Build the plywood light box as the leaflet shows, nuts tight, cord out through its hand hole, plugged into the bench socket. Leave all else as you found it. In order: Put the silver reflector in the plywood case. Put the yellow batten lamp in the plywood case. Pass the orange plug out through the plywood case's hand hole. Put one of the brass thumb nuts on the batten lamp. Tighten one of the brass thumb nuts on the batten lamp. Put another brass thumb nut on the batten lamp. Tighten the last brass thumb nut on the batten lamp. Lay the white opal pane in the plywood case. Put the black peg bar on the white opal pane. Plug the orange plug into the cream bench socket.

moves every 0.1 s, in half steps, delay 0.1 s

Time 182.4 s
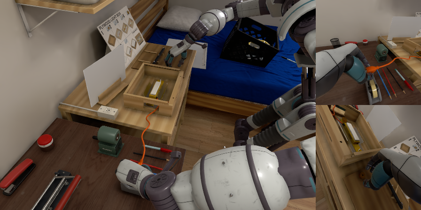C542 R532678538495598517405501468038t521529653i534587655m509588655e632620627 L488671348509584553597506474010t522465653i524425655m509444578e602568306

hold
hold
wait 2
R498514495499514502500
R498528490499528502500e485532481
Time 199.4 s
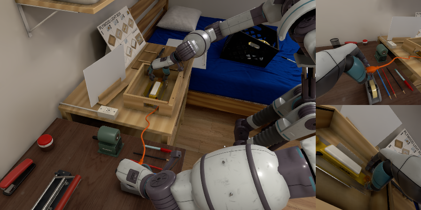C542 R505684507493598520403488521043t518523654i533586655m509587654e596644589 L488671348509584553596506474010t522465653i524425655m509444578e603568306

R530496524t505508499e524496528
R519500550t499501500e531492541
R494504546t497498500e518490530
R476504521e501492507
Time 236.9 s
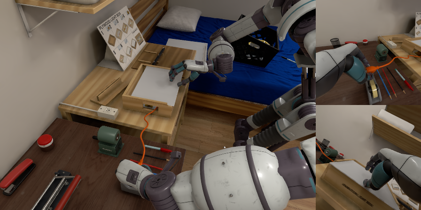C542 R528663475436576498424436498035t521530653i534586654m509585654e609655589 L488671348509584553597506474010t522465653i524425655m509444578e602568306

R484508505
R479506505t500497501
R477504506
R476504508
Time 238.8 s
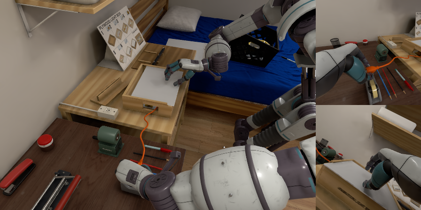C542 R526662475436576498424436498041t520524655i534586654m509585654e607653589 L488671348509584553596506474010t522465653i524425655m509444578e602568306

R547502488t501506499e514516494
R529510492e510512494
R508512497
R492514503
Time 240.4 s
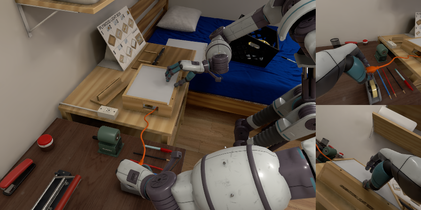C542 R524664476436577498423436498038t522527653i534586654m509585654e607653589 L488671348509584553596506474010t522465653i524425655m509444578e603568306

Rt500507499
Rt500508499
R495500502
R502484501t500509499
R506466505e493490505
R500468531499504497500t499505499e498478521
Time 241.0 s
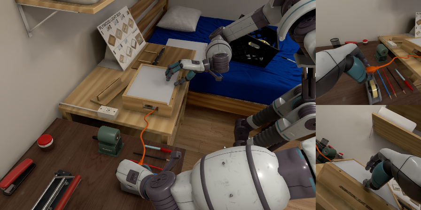C542 R525661476436577498423436498031t522534653i534586654m509585654e606652590 L488671348509584553597506474010t522465653i524425655m509444578e602568306

R488482563499508493500t500497500e511472539
R476490587500510491500t500495501e522466554
R471496595498510490500t500496501e526462558
R468496598498512490500e527458557
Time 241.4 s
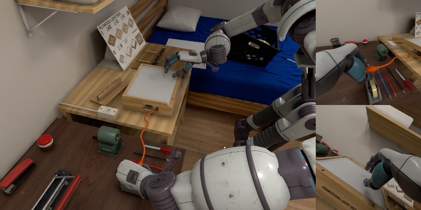C542 R521658493441580501420441504034t521531653i534586654m509585654e610645600 L488671348509584553597506474010t522465653i524425655m509444578e603568306

R469498596499512488500e526458554
R469496596501512489500e526456549
R469498596501512489500e527458548
R468496598498512490500e528458546
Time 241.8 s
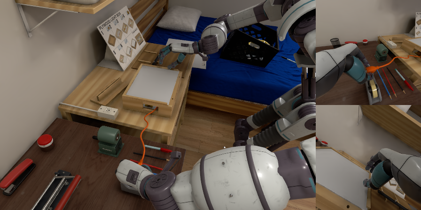C542 R514658514448585506416447511035t521530653i534586654m509585654e616636611 L488671348509584553597506474010t522465653i524425655m509444578e602568306

R470500597498510490500e529460544
R477506598498510490500e534462542
R482512596500510491500e539464538
R488520597500508491500e546466537
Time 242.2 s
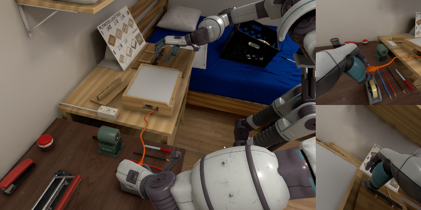C542 R509659535455589509413454518035t521530653i534586654m509585654e624627620 L488671348509584553597506474010t522465653i524425655m509444578e603568306

R494528596497506492500e551468537
R497532597497506492500e552470535
R499530598499506493500e552470531
R499532598497506492500e549470527
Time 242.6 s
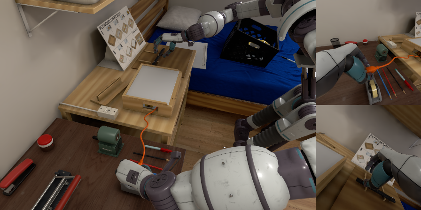C542 R509666556461591510411460523035t521530653i534586654m509585654e635621628 L488671348509584553597506474010t522465653i524425655m509444578e603568306

R500534597497506492500e544472525
R500534597497506492500e541474521
R500530588499504493500e534476517
R499518554
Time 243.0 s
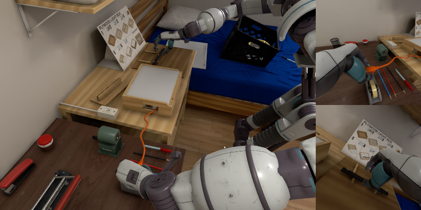C542 R509673576467594510410465527035t521530653i534586654m509585654e643615632 L488671348509584553597506474010t522465653i524425655m509444578e603568306

hold
R500498500500502500500
hold
hold
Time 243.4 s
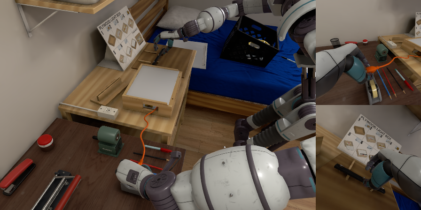C542 R509674578467594510410466528035t521530653i534586654m509585654e644614633 L488671348509584553597506474010t522465653i524425655m509444578e603568306

hold
hold
hold
hold
hold
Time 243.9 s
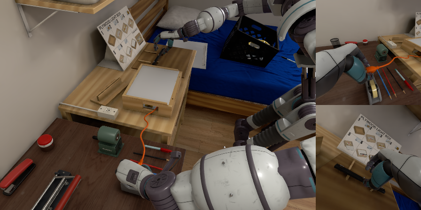C542 R509674578467594510410466528035t521530653i534586654m509585654e644615633 L488671348509584553597506474010t522465653i524425655m509444578e603568306

R491516500498500495500
R482530500497500489500
R480536499497500487500
R487532500498500490500
R495532502
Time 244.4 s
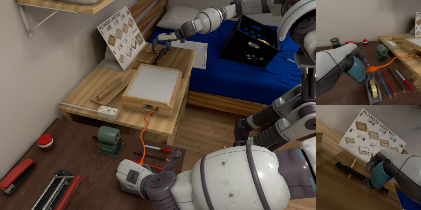C542 R506680578474596508408473528035t521530653i534586654m509585654e639617631 L488671348509584553597506474010t522465653i524425655m509444578e603568306

R500528500498500499500
R502518501
hold
hold
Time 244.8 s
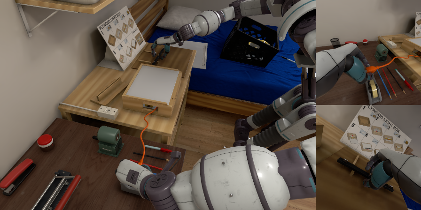C542 R506685578475597507408474529035t521530653i534586654m509585654e639619630 L488671348509584553597506474010t522465653i524425655m509444578e603568306

Rt500502500i500499500m500498500
Rt500506500i500496500m500495500
hold
Rt500505500i500496500m500495500
Rt500505500i500496500m500495500
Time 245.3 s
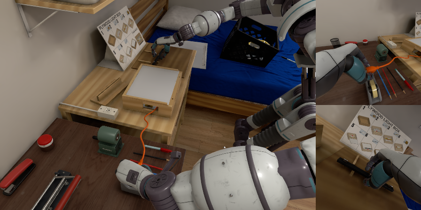C542 R506685578475597507408474529026t521535653i534582654m509581654e639619630 L488671348509584553597506474010t522465653i524425655m509444578e603568306

Ri500496500m500495500
Rt500505500i500496500m500495500
Rt500505500i500496500m500495500
Rt500502500i500496500m500495500
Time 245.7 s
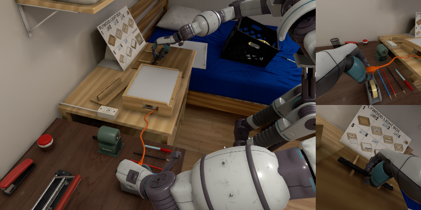C542 R506685578475597507408474529016t522540654i534578654m509575655e639618630 L488671348509584553597506474010t522465653i524425655m509444578e603568306

Rt500499500i500496501m500500499
Ri500496500m500501499
Rt500507498i499498499m500496498
Rt501519494i499494497m499491497
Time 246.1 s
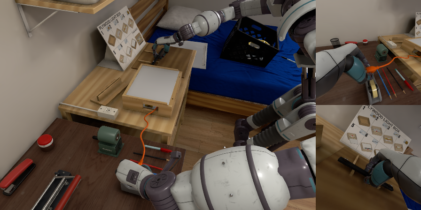C542 R506685578475597507408474529015t522539654i534574655m509575654e639618630 L488671348509584553597506474010t522465653i524425655m509444578e603568306

Rt503529490i498490496m499486495
R500496500t503531488i498487495m499486494
R506474496497502492500m499486494e490478506
R513448493497504485500t503529489e486464511
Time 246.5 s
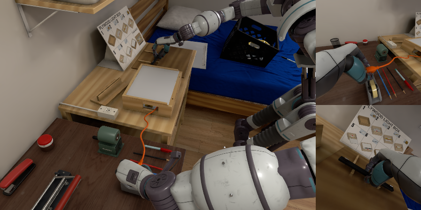C542 R506684578476597507408475529010t522542653i533574654m510573654e639617631 L488671348509584553597506474010t522465653i524425655m509444578e603568306

R524426483497504487500e494462512
R541422469e505470512
R546422458499500497500e508472511
R545428451499500497500e501478507
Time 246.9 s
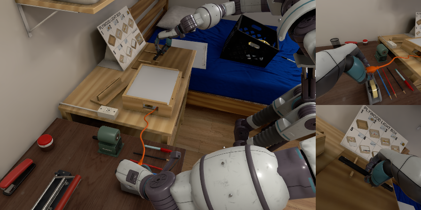C542 R513669573483598506407481531010t522542653i533573654m509573654e639610633 L488671348509584553597506474010t522465653i524425655m509444578e602568306

R536448433e481496497
R525472412e456514484
R517490396501498498500e441528474
R513496392501496498500e433536464
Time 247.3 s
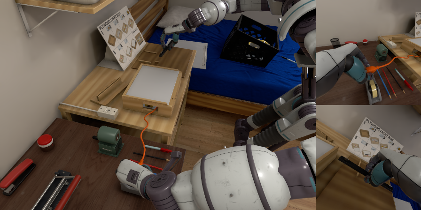C542 R520660558483598506407482531010t522542653i533573654m509573654e632612631 L488671348509584553597506474010t522465653i524425655m509444578e603568306

R512500389e428540456
R512500389500498500500e424540452
R515500388500498500500e424540447
R515500388e423540440
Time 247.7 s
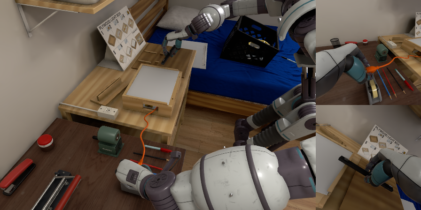C542 R523660535483598505406482529010t522542653i533573654m509573654e616621620 L488671348509584553597505474010t522465653i524425655m509444578e602568306

R512498389500498500500e422538433
R514502390501496498500e424538429 Lt502478493i503523491
R515502391e427536424
R513498392500498500500e427532418
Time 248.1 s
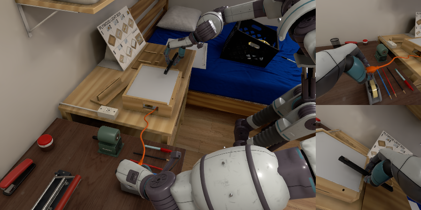C542 R525660511483598505406482528010t522542653i533573654m509573654e600629605 L488671348509584553596505474010t522465653i524425655m509444578e602568306

R514500390500498500500e430530413
R513500392e434530410
R512502394500498500500e439526408
R511506400498496499500e449524411
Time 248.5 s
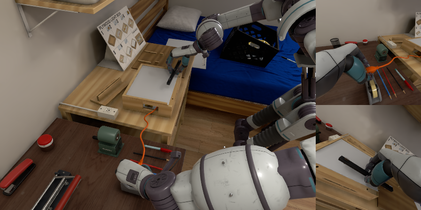C542 R528660488483598505405482527010t522542653i533573654m509573654e586635586 L488671348509584553597505474010t522465653i524425655m509444578e602568306

R506520427e470522435
R499532459e491518461
R497524483500500500500
hold
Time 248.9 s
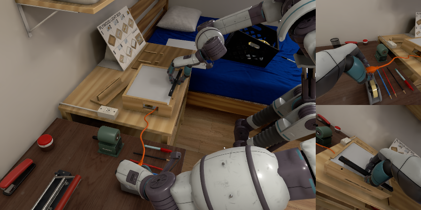C542 R529665474483599505405483525010t522542653i533573654m509573654e582639576 L488671348509584553597506474010t522465653i524425655m509444578e603568306

hold
hold
hold
hold
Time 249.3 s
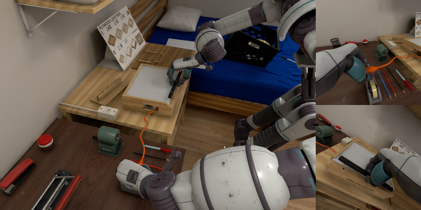C542 R529665474483598505405483525010t522542653i533573654m509573654e582639576 L488671348509584553597506474010t522465653i524425655m509444578e603568306

hold
R501504503501496498500
R504508505501494494500
R504508505499492493500
R504506505499492493500
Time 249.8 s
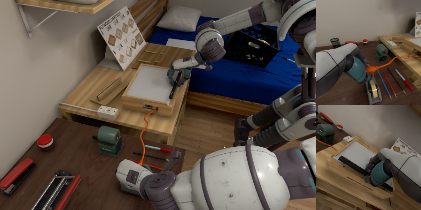C542 R529666475486599504403486522010t522542653i533573654m509573654e583639578 L488671348509584553597506474010t522465653i524425655m509444578e602568306

hold
hold
R500500500
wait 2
R500502500
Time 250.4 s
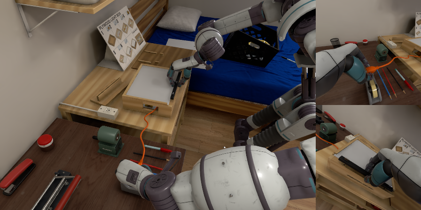C542 R530667475488599504403488520010t522542653i533573654m509573654e583638579 L488671348509584553597506474010t522465653i524425655m509444578e603568306

R500504500t502528489i498489496m498485493
R500508500
R500510500
R500512500
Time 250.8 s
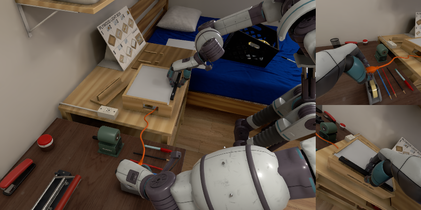C542 R530668475488599504403488520010t521542653i533573654m508572654e584639579 L488671348509584553597506474010t522465653i524425655m509444578e602568306

R500512500
hold
R500512500
hold
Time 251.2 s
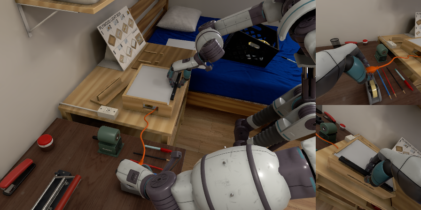C542 R530669475487599504403487520010t521542653i533573654m508572654e584639579 L488671348509584553597506474010t522465653i524425655m509444578e602568306

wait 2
Rt501521493i499492498m500490496
Rt500506499i500498500m500497499
Rt500499500i500501500m500501500
R500514500
Rt500500499i500502500
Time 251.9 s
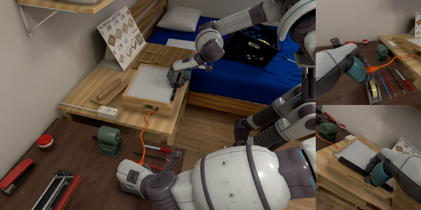C542 R530669475487599503403487520013t521539654i533573653m508572653e584639579 L488671348509584553597506474010t522465653i524425655m509444578e602568306

Ri500502500m500502500
Rt500499500i500505501m500505501
Rt500495499i500510501m500509501
Ri501512502m500511502
